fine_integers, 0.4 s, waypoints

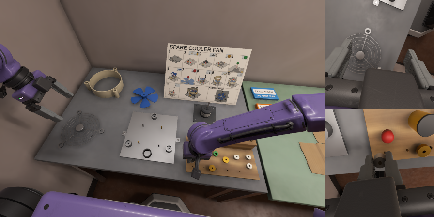R 325 -86 67, 0 -1 -100, 9 -100 1, 21. L 382 396 273, 6 -37 -93, -99 -17 1, 94. Base. Head 8 54. Camera 123 10 682, 58 8 -81, 13 -99 0
32541,-8630,6671,31288,1489,-76,2080,38169,39587,27307,21869,-18437,4188,9400,0,0,0,1343,9418

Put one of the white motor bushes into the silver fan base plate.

35854,7293,7846,31426,388,-41,1284,38150,39573,27302,21859,-18431,4202,9400,2,0,0,1340,9418
